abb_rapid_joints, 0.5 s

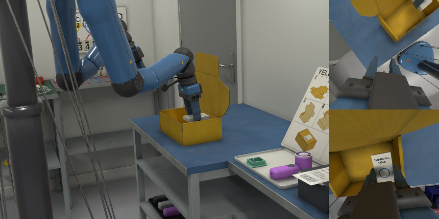R joints -34 15 87 -5 -95 33, 488 38 95, 15 0 -99, 0 -100 0, 48. L joints 31 -7 134 21 -112 -71, 387 315 212, 35 -18 -92, -74 -65 -16, 35. Torso joints 809. Base. Camera -206 -1534 534, 34 91 -23, 93 -36 -6
T_ROB_R: MoveAbsJ [-34.0,15.5,87.0,-4.8,-94.9,33.4], vmax, fine, tool0;
T_ROB_R: g_MoveTo 48.1;
T_ROB_L: MoveAbsJ [31.0,-7.4,133.9,21.0,-112.4,-71.1], vmax, fine, tool0;
T_ROB_L: g_MoveTo 34.9;
Set_torso [808.9];
Set_base [0.0,0.0,0.0];

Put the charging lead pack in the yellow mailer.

T_ROB_R: MoveAbsJ [-34.3,15.8,73.6,-4.7,-81.8,34.7], vmax, fine, tool0;
T_ROB_R: g_MoveTo 59.1;
T_ROB_L: MoveAbsJ [31.1,-7.4,133.9,21.1,-112.4,-71.2], vmax, fine, tool0;
Set_base [-0.1,0.0,0.0];
